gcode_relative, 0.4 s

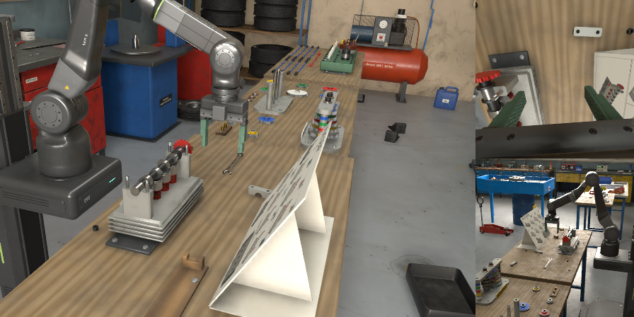R 530 12 990, 0 0 -100, 100 -2 0, 88. Base. Camera 840 -980 1400, -24 89 -40, 96 28 5

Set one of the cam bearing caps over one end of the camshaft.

G91 G1 X57.5 Y51.3 Z-48.8 A-0.1 B-0.1 C-0.5 S87.9
